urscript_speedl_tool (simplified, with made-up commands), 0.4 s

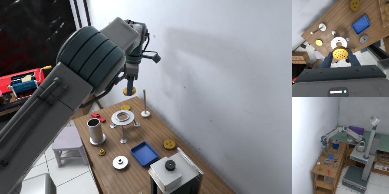R -82 430 663, -17 99 -1, 3 0 -100, 50. Camera 676, -2 58 81, 100 4 0

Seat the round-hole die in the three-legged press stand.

speedl(in_tool([-0.053, -0.014, 0.194, 0.00, 0.00, 0.00]), a=5)
rq_move(161)
